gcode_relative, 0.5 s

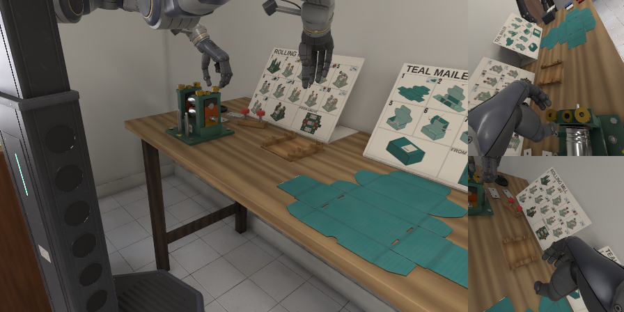R 375 -373 248, 0 0 -100, 94 35 0, 44, tips 15 17 124, 22 76 126, 4 76 126, -13 76 121, -27 78 109. L 440 -23 186, 0 1 -100, -20 98 1, 31, tips 15 -24 124, 23 -69 126, 6 -70 126, -10 -40 65, -22 -39 59. Base. Camera -405 -717 411, 74 54 -41, 59 -81 0

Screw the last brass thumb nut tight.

T1 G91 G1 X-0.1 Y-0.3 Z-0.1
T2 G91 G1 X-0.6 Y0.6 Z-0.5 A-0.1 B0.1 C29.1 S30.6
